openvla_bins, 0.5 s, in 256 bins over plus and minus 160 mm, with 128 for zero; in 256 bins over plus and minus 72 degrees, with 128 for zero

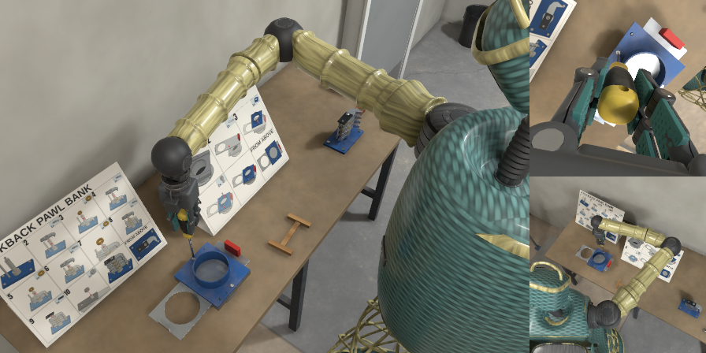R -201 114 1161, 0 68 74, 96 20 -18, 31. Base. Camera 2028, 0 -68 -74

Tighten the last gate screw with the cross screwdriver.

130 128 127 128 62 56 23 128 128 128
